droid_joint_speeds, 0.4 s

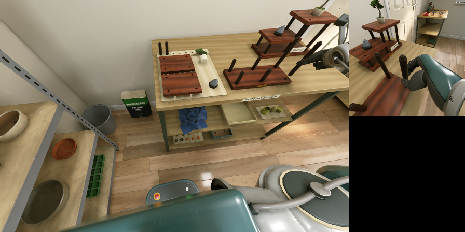R joints 61 96 -65 81 -121 44 -83, 499 -699 945, 61 6 -79, 12 -99 2, 12, tips 15 32 124, 23 59 126, 6 60 125, -10 43 56, -22 42 51. Torso joints 595. Base. Camera 119 -21 1302, 52 -10 -85, -20 -98 0

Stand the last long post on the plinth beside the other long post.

[-0.01, 0.01, -0.01, 0.00, 0.00, -0.02, 0.02, 1.00, 0.000, 0.000, 0.000, 0.000, 0.000, 0.000, 0.000, 0.000, 0.000, 0.000, 0.000, 0.000, 0.000, 0.000, 0.000, 0.000, 0.000, 0.000, 0.000]
